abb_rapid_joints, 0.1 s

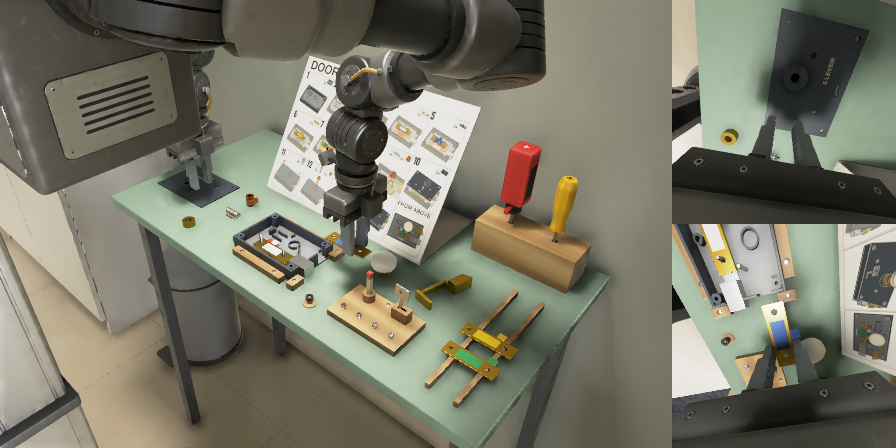R joints 74 18 -115 100 -63 -20 -100, 421 -146 74, 0 -1 -100, 100 1 0, 25. L joints 72 37 -120 105 -53 -23 64, 398 274 46, 0 0 -100, 100 0 0, 24. Torso joints 914. Base. Camera -173 -649 659, 60 56 -57, 68 -74 0
T_ROB_R: MoveAbsJ [74.0,18.5,-114.9,100.4,-63.2,-20.2,-99.8], vmax, fine, tool0;
T_ROB_R: g_MoveTo 25.3;
T_ROB_L: MoveAbsJ [72.3,36.7,-120.3,104.7,-53.0,-23.4,64.2], vmax, fine, tool0;
T_ROB_L: g_MoveTo 23.5;
Set_torso [913.7];
Set_base [0.0,0.0,0.0];

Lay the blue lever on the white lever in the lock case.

T_ROB_R: MoveAbsJ [72.0,10.0,-113.8,99.3,-66.3,-21.7,-91.9], vmax, fine, tool0;
T_ROB_R: g_MoveTo 0.3;
Set_base [-0.1,0.0,0.0];
